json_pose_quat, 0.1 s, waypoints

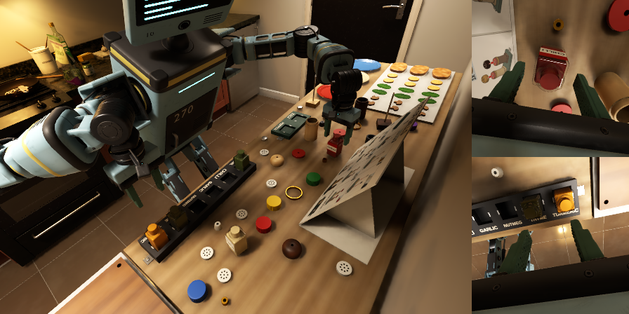R 342 -375 1039, 0 1 -100, -2 -100 -1, 55. L 583 228 920, 1 0 -100, -98 20 -1, 68. Base. Camera 805 -542 1479, -53 56 -64, 78 62 -10
{"right": {"position": [0.342, -0.375, 1.039], "rotation": [0.003, -1.000, 0.010, 0.002], "gripper": 0.055}, "left": {"position": [0.583, 0.228, 0.920], "rotation": [0.001, -0.630, 0.776, -0.003], "gripper": 0.068}, "base": [0.000, 0.000, 0.000]}

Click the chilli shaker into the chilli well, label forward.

{"right": {"rotation": [0.003, -1.000, 0.010, -0.003]}, "left": {"position": [0.583, 0.228, 0.901], "rotation": [0.001, -0.642, 0.767, -0.004]}, "base": [0.001, 0.000, 0.000]}
